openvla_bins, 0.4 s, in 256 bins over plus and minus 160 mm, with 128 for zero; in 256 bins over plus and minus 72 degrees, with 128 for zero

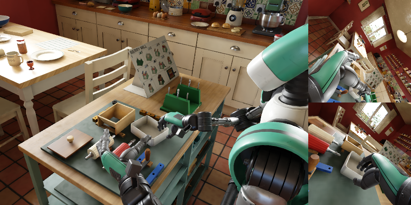R 45 127 1027, -31 64 70, -64 -69 35, 30, tips 15 24 124, 21 69 125, 4 69 125, -12 70 122, -28 72 109. L -75 91 641, 24 -56 79, 97 7 -24, 96, tips 15 12 123, 21 -106 124, 4 -106 125, -13 -107 122, -28 -104 102. Base. Camera 738, 5 -85 -52

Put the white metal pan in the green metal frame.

120 124 136 127 127 128 80 128 128 128 128 128 128 128 128 128 128 128 128 128 128 128 128 128 128 128 128 128 255 128 128 128 128 128 128 128 128 128 128 128 128 128 128 128 128 128 128
